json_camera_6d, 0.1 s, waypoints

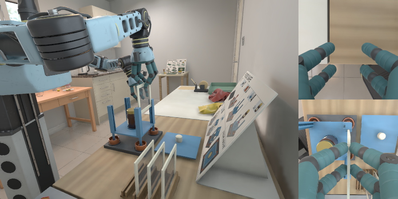R -13 -66 607, 12 92 38, 92 4 -40, 0, tips 19 -6 130, 19 8 130, -19 7 131, -19 -7 130. L -40 -15 898, 42 90 9, -41 28 -87, 36, tips 19 26 131, 19 -26 131, -19 -26 131, -19 26 131. Base. Camera 349, -6 -96 -26
{"right": {"position": [-0.013, -0.066, 0.607], "rotation": [0.382, -0.397, 0.834, 0.916, 0.042, -0.400], "gripper": 0.000, "thumb": [0.019, -0.006, 0.130], "index": [0.019, 0.008, 0.130], "middle": [-0.019, 0.007, 0.131], "ring": [-0.019, -0.007, 0.130]}, "left": {"position": [-0.040, -0.015, 0.898], "rotation": [0.807, -0.332, -0.488, -0.412, 0.275, -0.868], "gripper": 0.036, "thumb": [0.019, 0.026, 0.131], "index": [0.019, -0.026, 0.131], "middle": [-0.019, -0.026, 0.131], "ring": [-0.019, 0.026, 0.131]}, "base": [0.000, 0.000, 0.000]}

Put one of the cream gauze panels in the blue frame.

{"right": {"position": [-0.010, -0.022, 0.619], "rotation": [0.390, -0.398, 0.830, 0.912, 0.043, -0.408], "gripper": 0.001, "thumb": [0.019, 0.008, 0.123], "index": [0.019, -0.014, 0.118], "middle": [-0.019, -0.014, 0.118], "ring": [-0.019, 0.015, 0.118]}, "left": {"position": [-0.040, -0.015, 0.898], "rotation": [0.813, -0.324, -0.484, -0.413, 0.266, -0.871], "gripper": 0.037, "thumb": [0.019, 0.027, 0.131], "index": [0.019, -0.026, 0.131], "middle": [-0.019, -0.026, 0.131], "ring": [-0.019, 0.027, 0.131]}, "base": [0.000, 0.000, 0.000]}
